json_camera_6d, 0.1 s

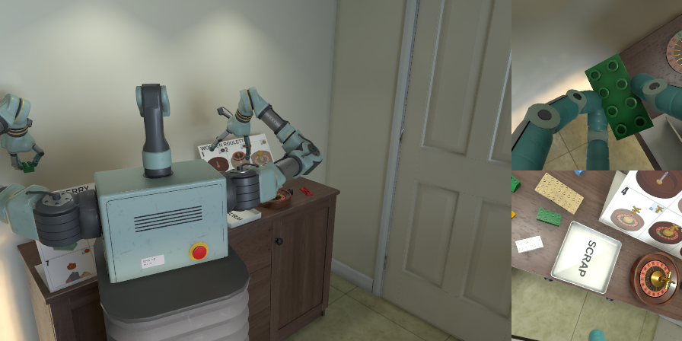R -98 -99 1511, -34 63 70, 82 -18 55, 142, tips 0 -82 147, 71 41 147, -71 41 147. L -795 -18 1304, -31 70 65, 81 -17 57, 17, tips 0 40 146, 5 -1 147, -5 -1 147. Base. Camera 728, 1 -95 -32
{"right": {"position": [-0.098, -0.099, 1.511], "rotation": [-0.467, -0.760, 0.452, 0.818, -0.178, 0.547], "gripper": 0.142, "thumb": [0.000, -0.082, 0.147], "index": [0.071, 0.041, 0.147], "middle": [-0.071, 0.041, 0.147]}, "left": {"position": [-0.795, -0.018, 1.304], "rotation": [-0.504, -0.699, 0.507, 0.805, -0.169, 0.568], "gripper": 0.017, "thumb": [0.000, 0.040, 0.146], "index": [0.005, -0.001, 0.147], "middle": [-0.005, -0.001, 0.147]}, "base": [0.000, 0.000, 0.000]}

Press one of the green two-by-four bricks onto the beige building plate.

{"right": {"position": [-0.096, -0.098, 1.513], "rotation": [-0.467, -0.760, 0.453, 0.818, -0.176, 0.547], "gripper": 0.142, "thumb": [0.000, -0.082, 0.147], "index": [0.071, 0.041, 0.147], "middle": [-0.071, 0.041, 0.147]}, "left": {"position": [-0.793, -0.019, 1.306], "rotation": [-0.502, -0.700, 0.508, 0.806, -0.166, 0.568], "gripper": 0.038, "thumb": [0.000, 0.009, 0.135], "index": [-0.032, 0.018, 0.111], "middle": [0.032, 0.018, 0.111]}, "base": [0.003, -0.025, 0.009]}
